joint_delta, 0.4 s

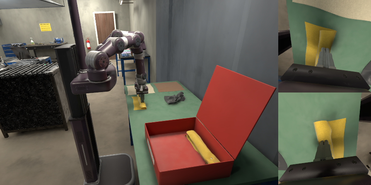R joints -43 65 9 96 0 9 -47, 342 74 44, 0 0 -100, -100 0 0, 2. L joints 1 49 34 104 0 -7 -91, 342 194 44, 0 0 -100, 100 0 0, 2. Torso joints 882. Base. Camera 187 -1088 631, 10 91 -40, 99 -13 -4

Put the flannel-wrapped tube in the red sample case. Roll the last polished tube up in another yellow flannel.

R484493513518497478518504 L501495517517499472500504
